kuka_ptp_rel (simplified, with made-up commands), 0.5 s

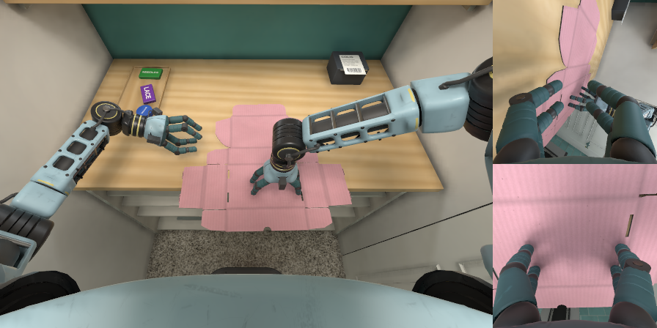R joints 95 27 -124 111 -98 59 -5, 381 -84 16, 0 0 -100, 0 -100 0, 112, tips 19 -67 131, 19 66 131, -19 65 132, -19 -64 132. L joints 28 40 -31 77 -69 73 -74, 505 153 77, 5 -90 -43, 21 -41 89, 35, tips 19 25 131, 19 -25 131, -19 -25 131, -19 25 131. Torso joints 763. Base. Head 0 60. Camera 121 2 587, 50 0 -86, 0 -100 0

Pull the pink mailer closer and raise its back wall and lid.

R: PTP_REL {A1 -1.27, A2 -2.35, A3 1.17, A4 -4.39, A5 1.57, A6 0.32, A7 -3.46}
R: SET_thumb({thumb_x -0.9, thumb_y 0.2, thumb_z 0.3})
R: SET_middle({middle_x 0.0, middle_y 6.2, middle_z -2.4})
R: SET_ring({ring_x 0.0, ring_y -9.8, ring_z -3.1})
L: PTP_REL {A1 -0.11, A2 0.06, A3 0.05, A4 0.07, A5 0.05, A6 -0.01, A7 -0.07}
L: GRIP(34.9)
